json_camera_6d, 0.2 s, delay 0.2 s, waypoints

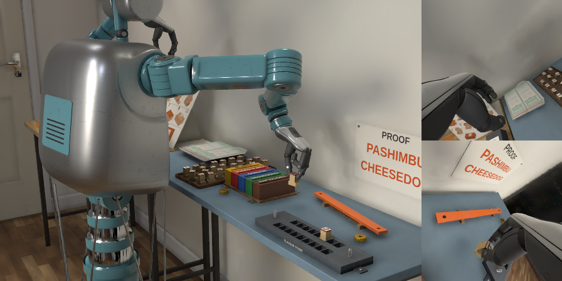R 245 97 1571, -13 98 15, 73 20 -66, 4, tips 15 33 124, 15 60 125, 7 45 63. L -168 -324 1981, 3 97 24, -77 17 -61, 39, tips 15 -19 124, 24 -74 125, 6 -74 125. Base. Camera 589, -3 -97 -24
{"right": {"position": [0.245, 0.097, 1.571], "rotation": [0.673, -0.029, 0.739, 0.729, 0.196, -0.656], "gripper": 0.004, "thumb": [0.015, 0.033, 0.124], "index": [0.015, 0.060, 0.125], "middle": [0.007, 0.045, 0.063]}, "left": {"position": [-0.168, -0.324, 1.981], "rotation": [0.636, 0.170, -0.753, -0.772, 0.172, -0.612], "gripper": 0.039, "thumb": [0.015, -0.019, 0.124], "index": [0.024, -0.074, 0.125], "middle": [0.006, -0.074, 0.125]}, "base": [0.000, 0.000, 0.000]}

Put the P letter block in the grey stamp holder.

{"right": {"position": [0.259, 0.114, 1.506], "rotation": [0.911, 0.060, 0.408, 0.380, 0.264, -0.887], "gripper": 0.000, "thumb": [0.017, 0.052, 0.118], "index": [0.018, 0.042, 0.118], "middle": [0.007, 0.045, 0.063]}, "left": {"position": [-0.168, -0.324, 1.982], "rotation": [0.636, 0.169, -0.753, -0.771, 0.174, -0.613], "gripper": 0.039, "thumb": [0.015, -0.019, 0.124], "index": [0.024, -0.074, 0.126], "middle": [0.006, -0.075, 0.125]}, "base": [0.000, 0.000, 0.000]}
